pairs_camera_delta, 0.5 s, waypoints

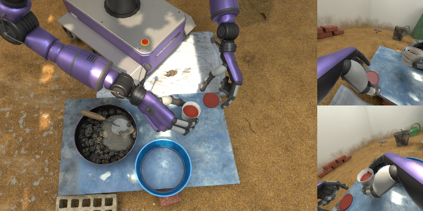R 139 38 1080, 77 4 64, 33 82 -46, 68, tips 26 34 218, 41 130 219, 11 126 219, -18 75 98, -39 74 89. L 297 -50 1230, -49 74 47, -71 -65 28, 78, tips 26 -11 218, 27 -153 219, 11 -76 130, -17 -70 115, -37 -68 104. Camera 1242, 1 -41 -91

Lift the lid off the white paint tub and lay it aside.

R: position x=-119 y=+30 z=-15 rotation rx=-1.9 ry=+1.6 rz=+4.2 grip=-14 thumb thumb_x=+3 thumb_y=+31 thumb_z=-6 index index_x=-1 index_y=-13 index_z=-2 middle middle_x=+0 middle_y=-16 middle_z=-5 ring ring_x=+0 ring_y=+1 ring_z=+0 little little_x=+1 little_y=+0 little_z=+0 | L: position x=-1 y=-34 z=-77 rotation rx=-2.3 ry=-2.4 rz=+0.9 grip=+1 thumb thumb_x=+0 thumb_y=+0 thumb_z=+0 index index_x=+0 index_y=+0 index_z=+0 middle middle_x=+0 middle_y=+0 middle_z=+0 ring ring_x=+0 ring_y=+0 ring_z=+0 little little_x=+1 little_y=+0 little_z=+0
